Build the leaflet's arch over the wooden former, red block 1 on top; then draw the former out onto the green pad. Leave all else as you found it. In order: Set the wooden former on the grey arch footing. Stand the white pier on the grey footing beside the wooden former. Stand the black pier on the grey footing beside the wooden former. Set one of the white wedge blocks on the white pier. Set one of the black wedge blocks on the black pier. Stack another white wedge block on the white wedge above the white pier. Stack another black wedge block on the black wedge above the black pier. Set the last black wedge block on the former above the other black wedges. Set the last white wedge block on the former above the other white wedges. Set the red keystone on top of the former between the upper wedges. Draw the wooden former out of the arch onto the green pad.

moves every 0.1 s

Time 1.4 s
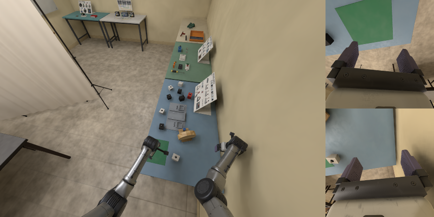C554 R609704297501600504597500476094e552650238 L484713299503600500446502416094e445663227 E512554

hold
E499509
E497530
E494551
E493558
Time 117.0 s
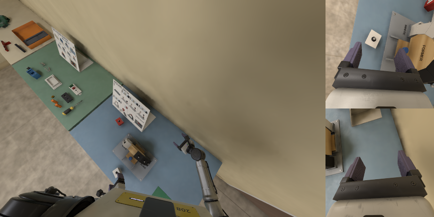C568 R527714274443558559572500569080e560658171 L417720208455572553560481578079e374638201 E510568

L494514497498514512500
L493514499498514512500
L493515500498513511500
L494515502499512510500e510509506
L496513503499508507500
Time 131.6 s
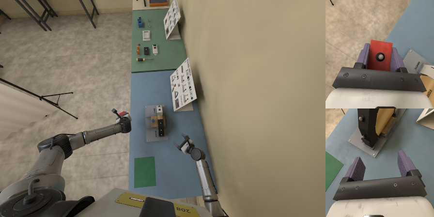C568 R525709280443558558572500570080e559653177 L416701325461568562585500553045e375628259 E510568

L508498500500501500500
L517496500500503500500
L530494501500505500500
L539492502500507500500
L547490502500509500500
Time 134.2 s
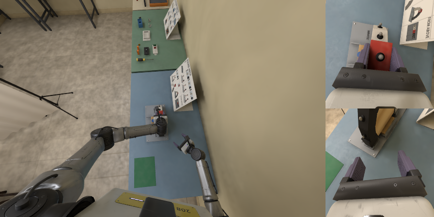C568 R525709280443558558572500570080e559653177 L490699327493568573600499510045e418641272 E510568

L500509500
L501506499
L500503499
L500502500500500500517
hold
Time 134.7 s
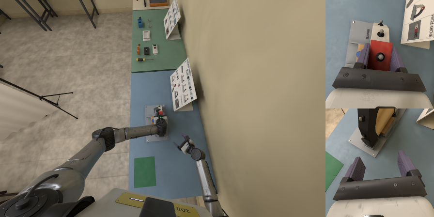C568 R525709280443558559572500570080e559653177 L490702327493568573600499510045e419642271 E510568

L500501500
hold
hold
hold
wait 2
L500494495500500500518
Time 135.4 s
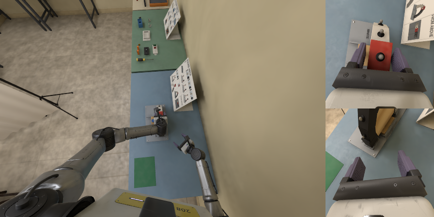C568 R525709280443558559572500570080e559653177 L490702327493568573600499510062e419642271 E510568

L501486490e493497502
L501475483
L502467479
L501460477
L501458482500501500500
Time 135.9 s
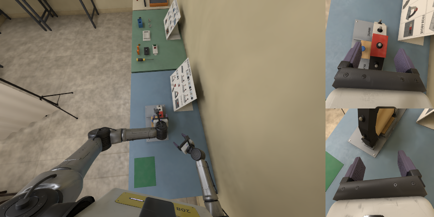C568 R525709279443558558572500570080e559653177 L491689318494568573600499510080e414641271 E510568

L498464503501506500500
L495474524502512501500
L491484538502516501500
L488492539502518500500
L481497532502519499500
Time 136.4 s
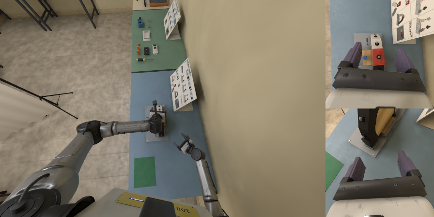C568 R525709280443557559572500570080e559653177 L487676328509566574599500488080e404632279 E510568

L474500521502519499500
L469505503502518500500
L469510487502518499500
L475521479502519499500
L480530481502518499500
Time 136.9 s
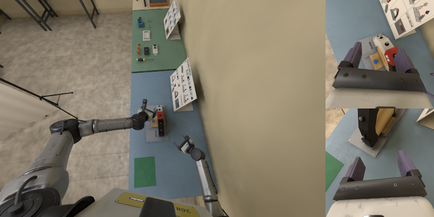C568 R525709279443558558572500570080e559653177 L473681329534563570590500456080e384622276 E510568

L486536484502518499500
L489538486502518498500
L490540487502518498500
L492541488502518498500
L496541489501518498500
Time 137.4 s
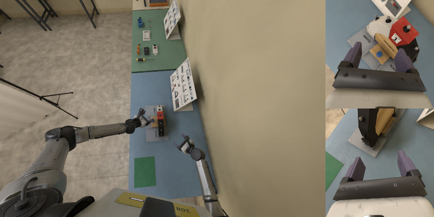C568 R525709280443558558572500570080e559653177 L467701322557559557571500429080e380626267 E510568

L498541491501518499500
L501537494501516499500
L504532497501512499500
L505522500500507499500
L505513502500503500500
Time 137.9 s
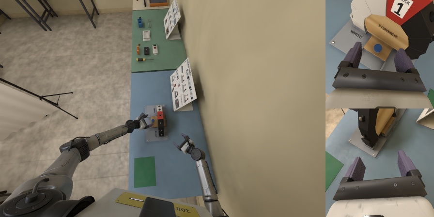C568 R525709280443558558572500570080e559653177 L468718319570557542552500415080e390639257 E510568

hold
hold
L500500500
hold
L501502501500500500468
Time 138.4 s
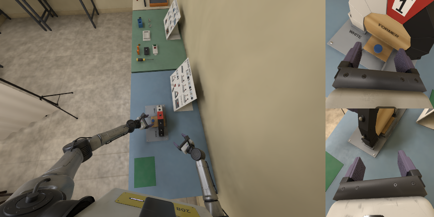C568 R525709280443558559572500570080e559653177 L469720320570558541551500414080e392640257 E510568

L507513505
L513525509
L518530510
L516529510500499500500
L511522508
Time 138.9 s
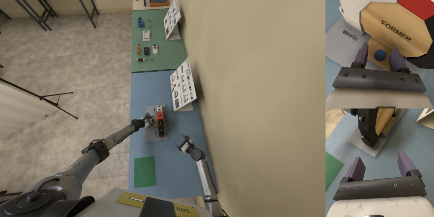C568 R525709280443558559572500570080e559653177 L475733324571557542551499414048e410648255 E510568

L507514504500499500460
L502506502500500501460
L500501501500500501461
hold
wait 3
L498499501
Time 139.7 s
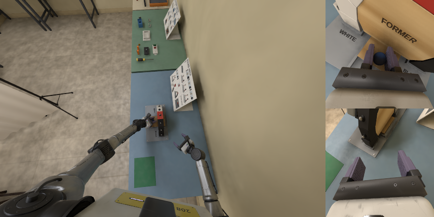C568 R525709279443558558572500570080e559653177 L477735325570558542551500414027e416649256 E510568

L497500500
L495501500
L493501500
L491502500
L490502500
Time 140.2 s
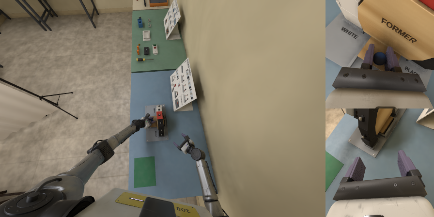C568 R525709279443558558572500570080e559653177 L474736324570558542551500414027e415649256 E510568

L487501500
L484500499
L478499499
L475500498
L474500498
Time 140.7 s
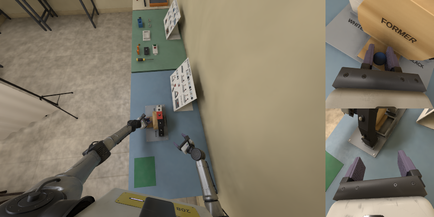C568 R525709279443558558572500570080e559653177 L465736323570558542551500414027e410649254 E510568

L476500499
L479501499500500498500
L484503500500500496500
L491503500500499495500
L496502500500499496535
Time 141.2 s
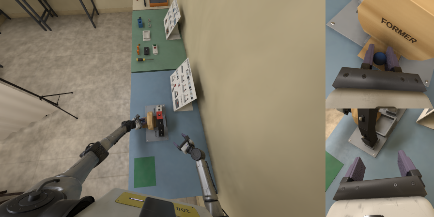C568 R525709280443558558572500570080e559653177 L455737323573554542551498414027e409648253 E510568

hold
L499501501500500499500
hold
hold
L500500500
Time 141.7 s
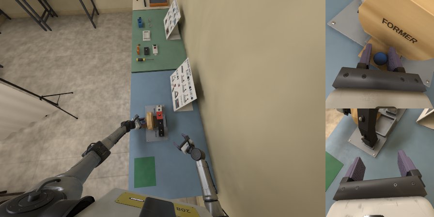C568 R525709280443558559572500570080e559653177 L455737323574552542551497414042e410649254 E510568

hold
hold
hold
hold
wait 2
L496494498500500500518
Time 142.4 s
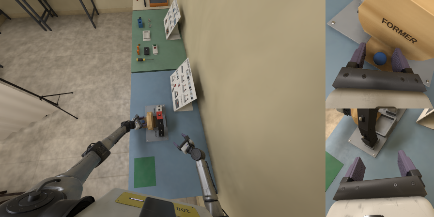C568 R525709280443558559572500570080e559653177 L455737323574552542551497414062e410649254 E510568

L490488494
L481479489
L478472487500499500500
L481469489500493500500
L487470492499487500500
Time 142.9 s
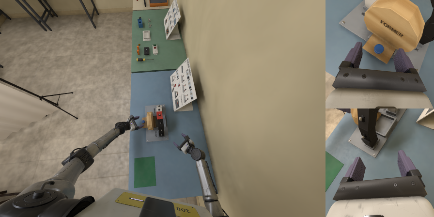C568 R525709280443557558572500570080e559653177 L446726318572553545555497416080e390644244 E510568

L493472494499484500500
L495473497500483500500
L499473499500483500500
L503474499499482500500
L506474499499482500500
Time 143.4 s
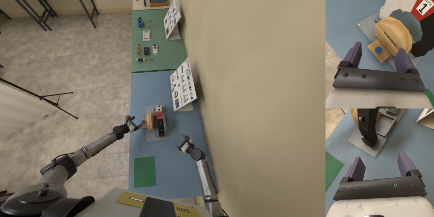C568 R525709280443558558572500570080e559653177 L445712316555554564577496437080e377638236 E510568

L509476498499483499500e495498494
L512479497499483499500e503505491
L516481496499482500500e510509489
L519484496499482500500
L520488496499483500500
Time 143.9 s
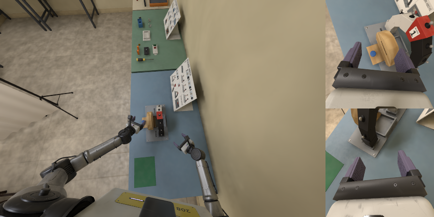C568 R525709280443558558572500570080e559653177 L450701315535555576592495462080e379640232 E510568

L522492494499483500500
L523494494500483500500
L524497495500482499500
L523501497499482499500
L518507502499484500500
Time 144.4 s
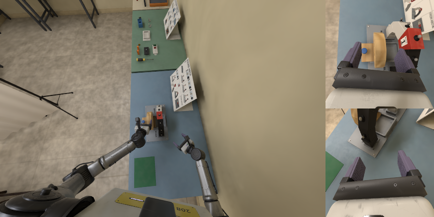C568 R525709280443558559572500570080e559653177 L463699312507557582600493496080e398650225 E510568

L513512507499486500500
L507513507500492500500
L503510505500497500500
L499506502
hold
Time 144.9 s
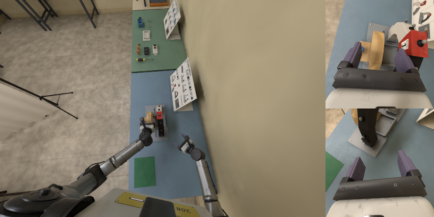C568 R525709280443558559572500570080e559653177 L467704314496557582599494509080e409654225 E510568

hold
hold
L499513508500500500480
L499526516
L499531520
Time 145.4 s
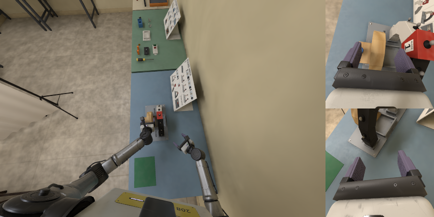C568 R525709279443558558572500570080e559653177 L466707317496557582599494509080e411654228 E510568

L499529518
L499522513499500499500
L499514508499500499460
L500506503500500500460
L500501501500500500460
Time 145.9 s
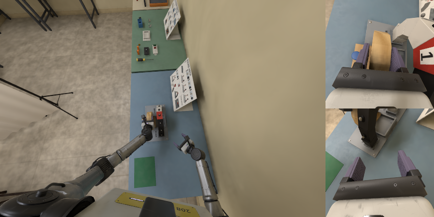C568 R525709280443558559572500570080e559653177 L466719324497558582599493509047e417655234 E510568

L500499500500500500460
L499499500500500500490
L500499500500500500490
L500499500500500501490
hold
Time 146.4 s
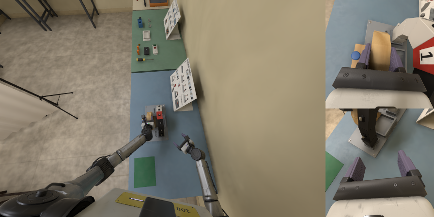C568 R525709280443558558572500570080e559653177 L466719324497558582599493509040e417655234 E510568

L500500500500500500500
hold
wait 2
L499491500
L497482498
L495473490
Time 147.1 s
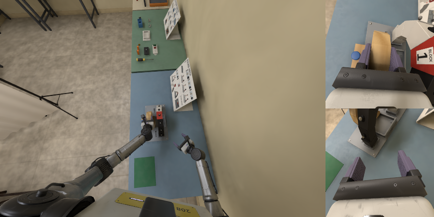C568 R525709280443558558572500570080e559653177 L465716323497558581599493509040e414655233 E510568

L494470479
L495475464500500501500
L497483453
L500491448
L500495447501499501500
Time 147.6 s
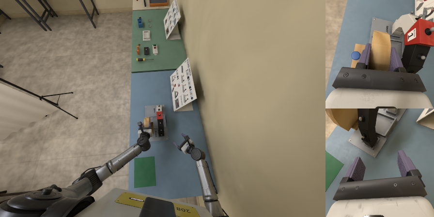C568 R525709279443558558572500570080e559653177 L463705304496558581599494509040e404653218 E510568

L501498447
L501500447500500501500
L501500447500500501500
L501500446500500501500
L501501446
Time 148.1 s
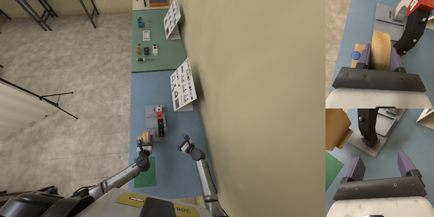C568 R525709280443558558572500570080e559653177 L464705276494558581599496509040e401648199 E510568

L501501446500500501500
L501501447
L501501447500499501500
L501503447500499501500
L501504447500500501500
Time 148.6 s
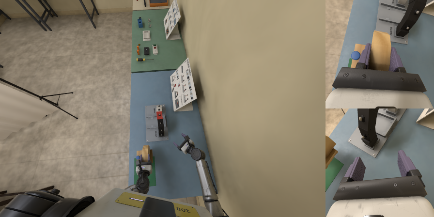C568 R525709280443558558572500570080e559653177 L465706248493558581599498510040e400642183 E510568

L501506448500500501500
L500508450500500502500
L501512459
L501515470
L500514484
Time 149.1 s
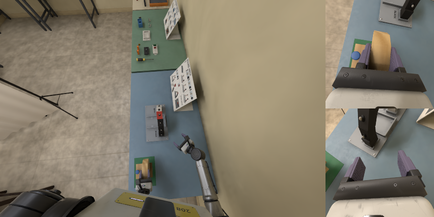C568 R525709280443558558572500570080e559653177 L465711225492557582600500510040e403638174 E510568

L499510494
L500505500
hold
hold
hold
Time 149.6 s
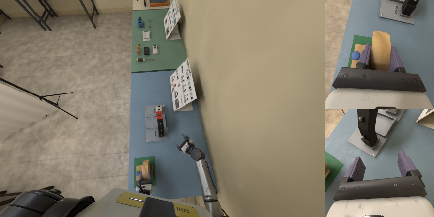C568 R525709280443558559572500570080e559653177 L465714223492557581599500510040e404639174 E510568

L499505500
L498510500
L499512500
L500510500499499500500
L500507499
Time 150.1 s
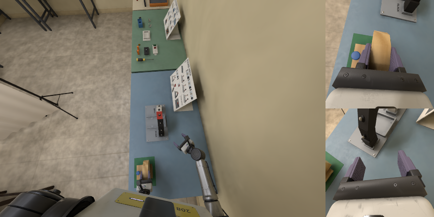C568 R525709280443558559572500570080e559653177 L465719223491558581599500511040e406640176 E510568

L500505500500500500522
hold
L500500500
hold
hold
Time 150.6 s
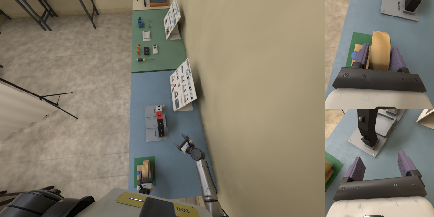C568 R525709280443558559572500570080e559653177 L465720223491558581599500511050e407641176 E510568

hold
hold
hold
L500494495500500500528
L501488489
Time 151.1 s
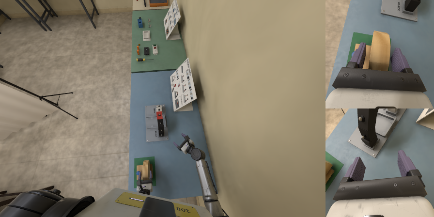C568 R525709280443558559572500570080e559653177 L465719222491558581599500511062e406640176 E510568

L502479481
L502472477
L502464474
L502459475
L502457478
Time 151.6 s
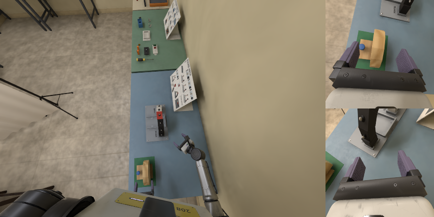C568 R525709280443558558572500570080e559653177 L466701210492558581599500510090e402632166 E510568

L502457481
L502462485
L501469489
L501479493
L500487496
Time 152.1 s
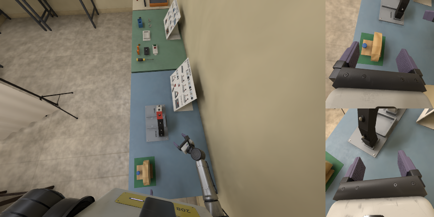C568 R525709280443558558572500570080e559653177 L467685203492558581599500510090e397623159 E510568

L500494498
hold
hold
hold
hold
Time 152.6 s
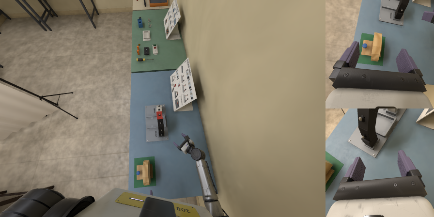C568 R525709280443558559572500570080e559653177 L467684203492558581599500510090e397622159 E510568

hold
hold
hold
hold
hold
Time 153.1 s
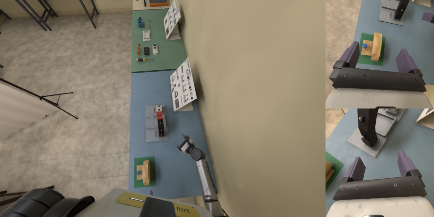C568 R525709280443558559572500570080e559653177 L467684203492558581599500510090e397622159 E510568

done
